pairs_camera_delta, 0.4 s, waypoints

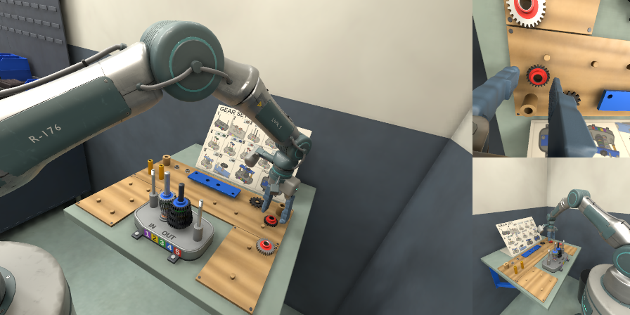R 102 170 724, -22 84 49, -76 -46 45, 55. Base. Camera 503, 16 -88 -45

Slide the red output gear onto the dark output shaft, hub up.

position x=-4 y=+26 z=+12
